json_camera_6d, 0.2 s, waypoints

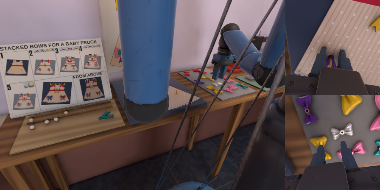R 405 -98 820, 0 86 50, 92 -20 34, 37. L 4 13 705, 1 87 50, 93 -19 30, 28. Base. Camera 389, -1 -87 -50
{"right": {"position": [0.405, -0.098, 0.820], "rotation": [-0.390, -0.461, 0.797, 0.921, -0.200, 0.335], "gripper": 0.037}, "left": {"position": [0.004, 0.013, 0.705], "rotation": [-0.358, -0.460, 0.813, 0.934, -0.190, 0.304], "gripper": 0.028}, "base": [0.000, 0.000, 0.000]}

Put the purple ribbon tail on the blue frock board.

{"right": {"position": [0.405, -0.098, 0.820], "rotation": [-0.390, -0.461, 0.797, 0.921, -0.200, 0.335], "gripper": 0.037}, "left": {"position": [0.003, 0.014, 0.705], "rotation": [-0.358, -0.459, 0.813, 0.933, -0.189, 0.305], "gripper": 0.029}, "base": [0.000, 0.000, 0.000]}
